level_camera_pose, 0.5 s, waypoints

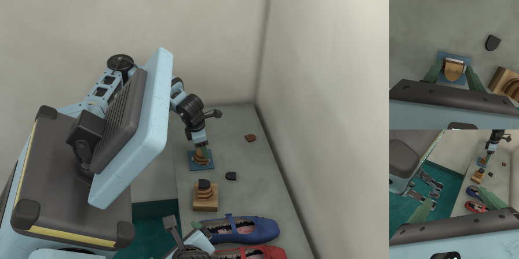R -46 740 457, -25 66 71, 76 -32 57, 110. L 35 964 987, 26 97 3, 12 0 -99, 57. Base. Camera 1800, 0 66 75, 100 0 0
R488685364475566571576468557110 L509741497526597503512500401057 B500500500

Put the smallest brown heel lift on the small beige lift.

L525735507529595507521500402057
